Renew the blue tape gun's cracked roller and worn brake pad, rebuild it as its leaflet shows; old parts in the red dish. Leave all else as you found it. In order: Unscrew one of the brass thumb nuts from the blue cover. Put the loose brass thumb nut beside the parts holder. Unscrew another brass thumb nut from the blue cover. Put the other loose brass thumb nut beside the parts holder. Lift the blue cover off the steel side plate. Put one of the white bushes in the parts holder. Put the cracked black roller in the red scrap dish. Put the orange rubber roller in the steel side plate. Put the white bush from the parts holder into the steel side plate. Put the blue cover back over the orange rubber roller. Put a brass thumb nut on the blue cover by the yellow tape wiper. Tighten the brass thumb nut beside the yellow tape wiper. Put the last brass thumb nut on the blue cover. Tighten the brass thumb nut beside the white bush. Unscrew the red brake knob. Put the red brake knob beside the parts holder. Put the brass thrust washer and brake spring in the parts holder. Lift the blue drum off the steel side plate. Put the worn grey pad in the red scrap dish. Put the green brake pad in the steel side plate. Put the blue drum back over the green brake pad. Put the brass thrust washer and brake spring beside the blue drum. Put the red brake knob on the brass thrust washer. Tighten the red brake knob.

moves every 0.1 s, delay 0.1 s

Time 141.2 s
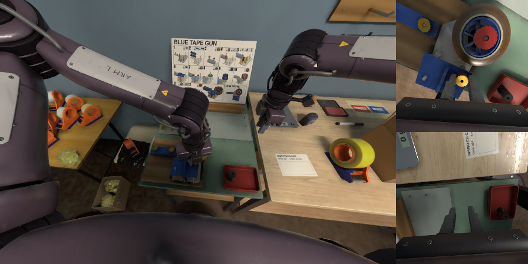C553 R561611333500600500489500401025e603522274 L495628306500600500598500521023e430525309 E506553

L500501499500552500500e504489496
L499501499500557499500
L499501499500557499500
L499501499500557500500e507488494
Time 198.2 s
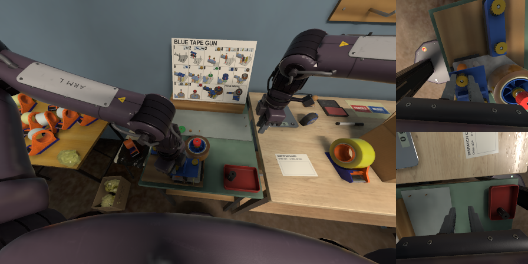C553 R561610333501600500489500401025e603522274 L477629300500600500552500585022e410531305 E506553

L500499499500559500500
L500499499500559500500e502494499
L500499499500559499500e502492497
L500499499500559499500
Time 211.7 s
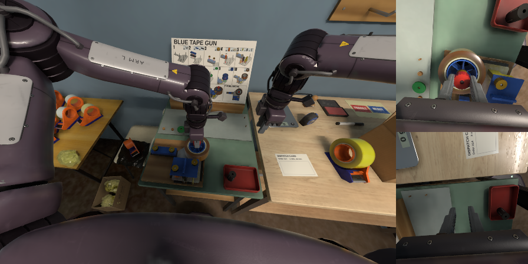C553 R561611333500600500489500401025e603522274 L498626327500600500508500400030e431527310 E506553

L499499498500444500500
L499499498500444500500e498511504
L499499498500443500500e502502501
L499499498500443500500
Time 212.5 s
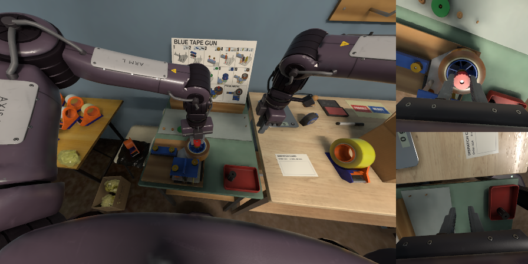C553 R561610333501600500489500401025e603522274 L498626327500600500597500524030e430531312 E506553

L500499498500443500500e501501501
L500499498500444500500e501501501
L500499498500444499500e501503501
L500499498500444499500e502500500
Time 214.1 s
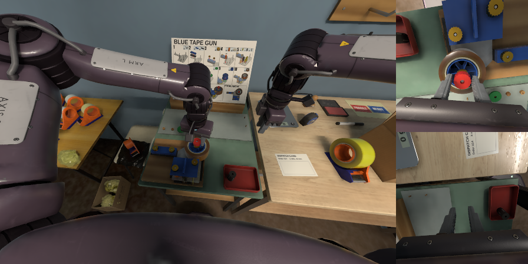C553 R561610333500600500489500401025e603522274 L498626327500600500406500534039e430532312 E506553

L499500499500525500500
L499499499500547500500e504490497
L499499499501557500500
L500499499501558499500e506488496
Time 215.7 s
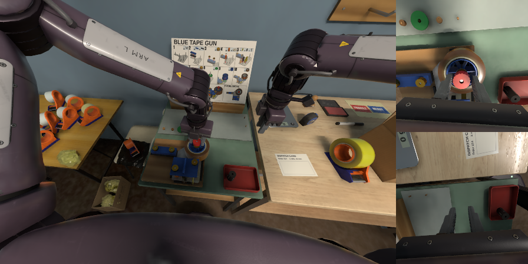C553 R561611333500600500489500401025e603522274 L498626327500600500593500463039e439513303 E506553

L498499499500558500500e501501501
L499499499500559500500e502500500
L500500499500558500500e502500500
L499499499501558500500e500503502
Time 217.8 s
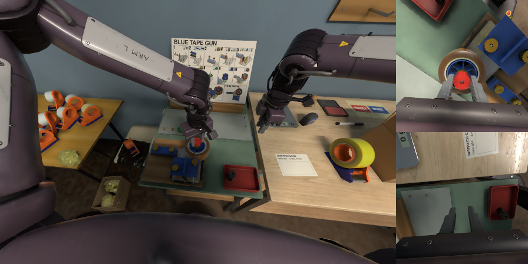C553 R561610333500600500489500401025e603522274 L498626327500600500417500445032e440512303 E506553

L499500499500441500500e491514509
L499500499500442500500
L499500499500442500500
L499500499500442500500
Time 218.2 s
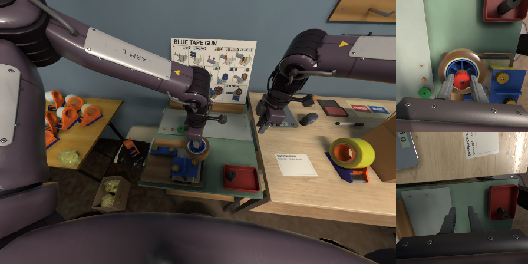C553 R561611333500600500489500401025e603522274 L498626327500600500491500400032e436518306 E506553

L499500498500441500500e494514507
L499500498500441500500
L499500498500441500500
L499500498500442500500e496513505
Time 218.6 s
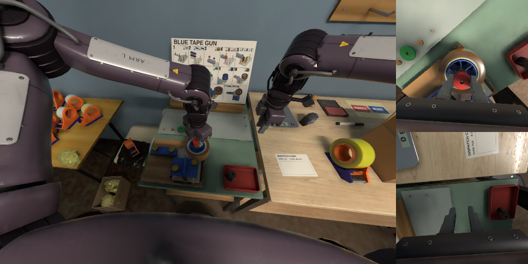C553 R561611333500600500489500401025e603522274 L498626327500600500573500432032e432525309 E506553

L499500498500442500500
L499500497500441500500
L500500497500441500500e499508503
L500500497500442500500e502501501
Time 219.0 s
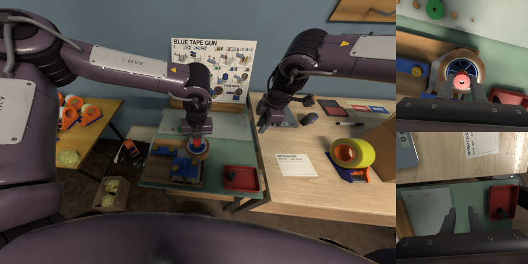C553 R561610332500600500489500401025e603522273 L498625327500600500599500515032e430530311 E506553

L500500497500442500500e501504502
L500500498500442500500e502501501
L501500498500442500500
L501500498500441500500e502500500
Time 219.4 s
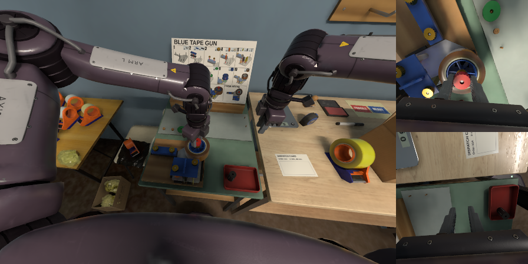C553 R561611333501600500489500401025e603522274 L498626327500600500551500586032e430531312 E506553

L501500498500442499500e502499500
L501500498500442499500e501500500
L501500499500441499500e501500500
L501500499500441499500e500503501
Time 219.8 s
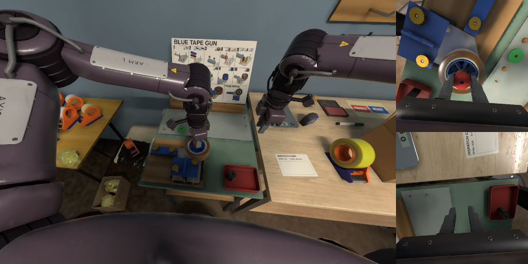C553 R561610333501600500489500401025e603522274 L498625327500600500464500593032e430531312 E506553

L501500499500442499500e501502501
L501500499500446500515
L501500499500466500507
hold
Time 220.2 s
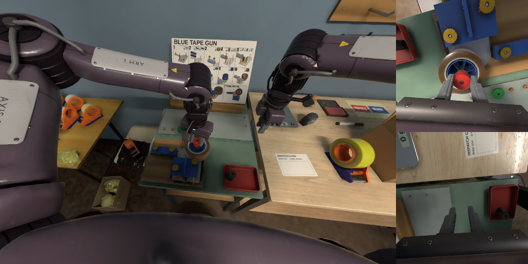C553 R561611333501600500489500401025e603522274 L498625327499600500407500538032e430532312 E506553

L500500500501498499500
L499499499501504499500
L499499499500525500500e504492498
L499499499500547500500
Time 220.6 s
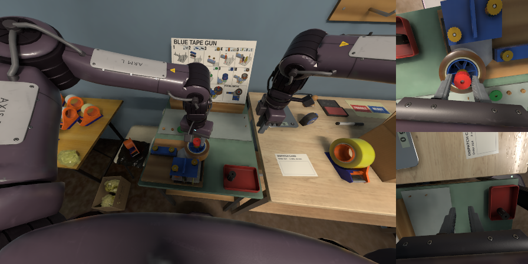C553 R561611333500600500489500401025e603522274 L498625327500600500409500541039e429533312 E506553

L500499499500557500500
L500499499500559500500e507487496
L499500499500559500500
L499499499500558500500e507487495
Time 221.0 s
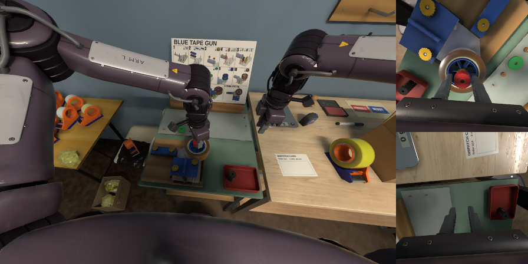C553 R561611333500600500489500401025e603522274 L498626327500600500471500596039e431527310 E506553

L499499499500558500500
L499499499501559500500e508486493
L499500498500559500500
L499499499500558500500e509486493
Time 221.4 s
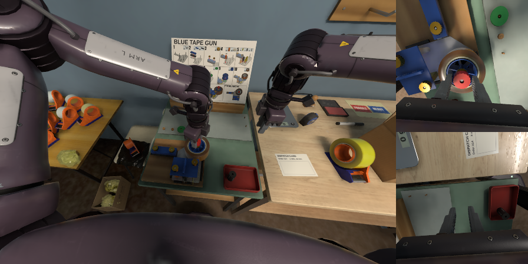C553 R561610333500600500489500401025e603522274 L498625327500600500557500582039e434521307 E506553

L499499499500558499500
L499499499500559499500
L499500499500559500500
L499500499500558500500e508494496
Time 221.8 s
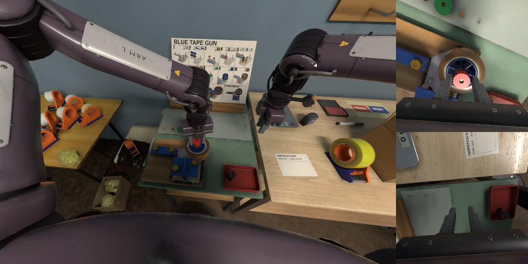C553 R561610333500600500489500401025e603522274 L498625327500600500600500506039e437515304 E506553

L499499499501558500500e503498499
L499499499500558499500
L499499499500559499500e501500500
L499499499500559500500e500503502
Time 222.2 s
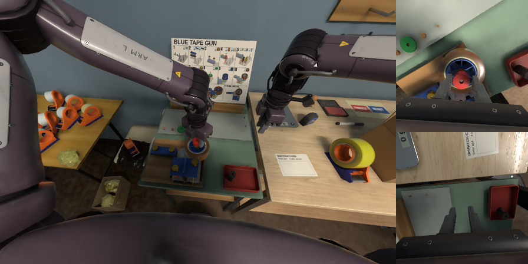C553 R561611333500600500489500401025e603522274 L498625327500600500568500426039e440512302 E506553

L499500499500558500500e501503502
L499499500500558500500e501501501
L499499499500558500500e503499500
L499499499500558500500e501501501
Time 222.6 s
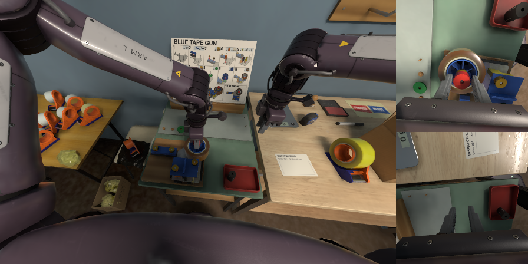C553 R561610333500600500489500401025e603522274 L498625327500600500485500401039e439512303 E506553

L499500499500559500500e500502502
L499500499500559499500e501501501
L499499499500558500500
L499499499500554500484
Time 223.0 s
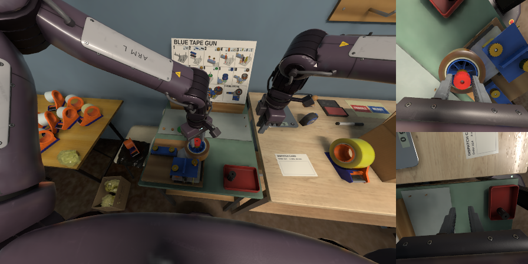C553 R561611333500600500489500401025e603522274 L498626327500600500413500451039e440512302 E506553

L500500498500534500500
hold
hold
L500499500
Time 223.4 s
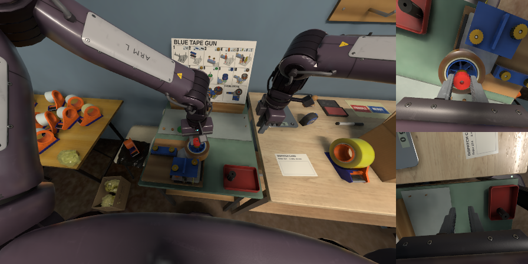C553 R561611333500600500489500401025e603522274 L498626327499600500401499490032e443509300 E506553

hold
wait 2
L500499500501475499500
L500499500501450499500
L499499500500442499500
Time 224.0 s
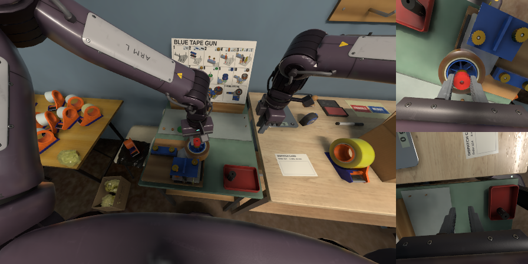C553 R561611333500600500489500401025e603522274 L498626327499600500403499475031e442510301 E506553

L499499500500442499500
L499499499500441500500
L499499499501441500500e493514508
L499499499500441500500
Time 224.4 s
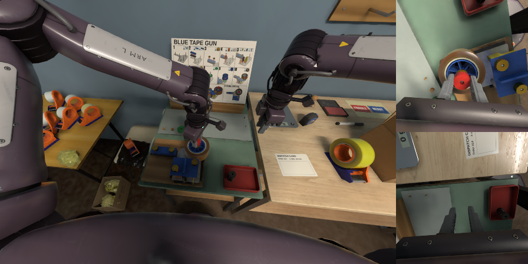C553 R561611333500600500489500401025e603522274 L498626327500600500459500409031e436517306 E506553

L499499499500442500500
L499499498500442500500e494515507
L499499498500441500500
L499499498500441500500
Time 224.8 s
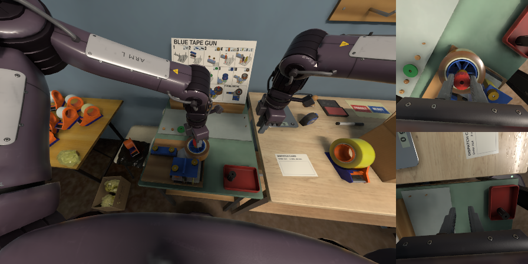C553 R561611333500600500489500401025e603522274 L498625327500600500546500411031e433523308 E506553

L499499498500442500500e497512505
L499499497500442500500
L500499497500442500500
L500499497500441500500e500507503
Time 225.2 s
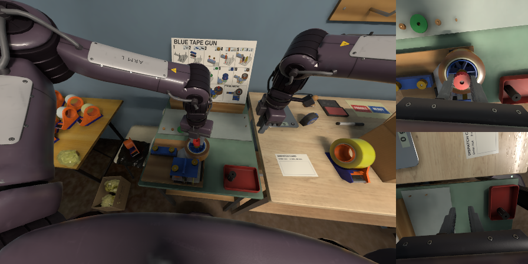C553 R561610332500600500489500401025e603522273 L498625327500600500598500481031e430529311 E506553

L500499497500441500500e502501501
L500499498499442500500e501502501
L500499498499442500500e502500500
L501499498500442500500
